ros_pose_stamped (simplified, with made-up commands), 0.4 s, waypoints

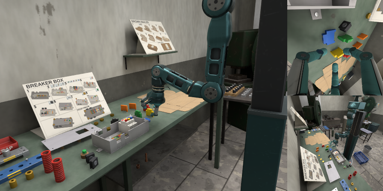R 426 -13 73, 56 -32 -76, 58 -51 64, 50, tips 0 -33 152, 29 17 152, -28 16 152. Base. Camera -150 811 433, 58 -77 -27, -81 -59 -6
pose: {position: {x: 0.4259, y: -0.0127, z: 0.0732}, orientation: {x: 0.846, y: 0.408, z: 0.193, w: 0.284}}
gripper: {position: 0.0499}
thumb: {thumb_x: 0.0000, thumb_y: -0.0332, thumb_z: 0.1524}
index: {index_x: 0.0293, index_y: 0.0169, index_z: 0.1524}
middle: {middle_x: -0.0284, middle_y: 0.0164, middle_z: 0.1522}
base: {forward: 0.0000, left: 0.0000, turn_left: 0.000}

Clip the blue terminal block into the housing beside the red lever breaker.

pose: {position: {x: 0.4310, y: -0.0081, z: 0.0763}, orientation: {x: 0.687, y: 0.617, z: 0.199, w: 0.328}}
thumb: {thumb_x: 0.0000, thumb_y: -0.0338, thumb_z: 0.1524}
index: {index_x: 0.0289, index_y: 0.0171, index_z: 0.1524}
middle: {middle_x: -0.0283, middle_y: 0.0162, middle_z: 0.1523}
